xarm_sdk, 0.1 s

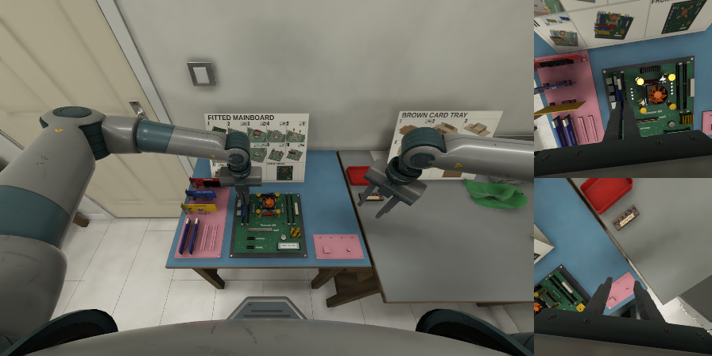R 435 -332 173, 0 0 -100, -71 -71 0, 50. L 508 80 100, -1 1 -100, 1 -100 -1, 5. Base. Head 0 52. Camera 131 -3 720, 61 0 -79, 0 -100 0
right.set_servo_cartesian([435.4, -332.5, 172.5, -179.9, -0.1, -45.0])
right.set_gripper_position(331)
left.set_servo_cartesian([507.6, 79.6, 100.3, -179.6, 0.6, 0.4])
left.set_gripper_position(32)
base.move(0.0, 0.0, 0.0)
head.move(-0.1, 51.9)

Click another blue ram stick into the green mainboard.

right.set_servo_cartesian([435.3, -332.2, 172.7, -179.9, -0.1, -45.0])
left.set_servo_cartesian([513.0, 71.8, 76.8, -180.0, 0.1, 0.4])
left.set_gripper_position(0)
